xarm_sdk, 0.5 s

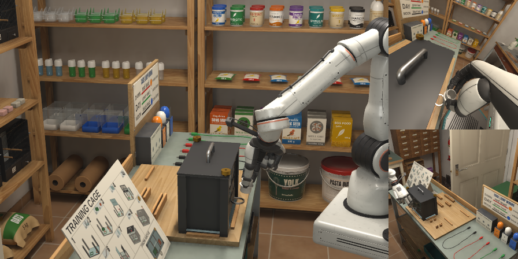R 400 188 154, 25 7 -97, 26 -97 -1, 25, tips 21 43 176, 34 89 178, 8 89 178, -14 61 80, -31 59 72. Base. Camera -323 1701 889, 49 -81 -32, -86 -52 -1
arm.set_servo_cartesian([399.8, 188.2, 154.5, -179.7, -15.1, 14.9])
arm.set_gripper_position(157)
arm.move_thumb(20.6, 42.9, 176.2)
arm.move_index(33.8, 89.2, 177.7)
arm.move_middle(8.5, 89.4, 177.7)
arm.move_ring(-14.1, 61.1, 79.6)
arm.move_little(-31.1, 59.4, 72.4)
base.move(0.0, 0.0, 0.0)

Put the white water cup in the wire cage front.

arm.set_servo_cartesian([405.4, 189.8, 138.6, -179.4, -15.1, 15.0])
arm.set_gripper_position(63)
arm.move_thumb(21.7, 54.0, 173.1)
arm.move_index(32.7, 83.8, 176.0)
arm.move_middle(8.8, 83.7, 175.7)
arm.move_ring(-14.3, 61.5, 79.3)
arm.move_little(-30.4, 59.0, 72.9)
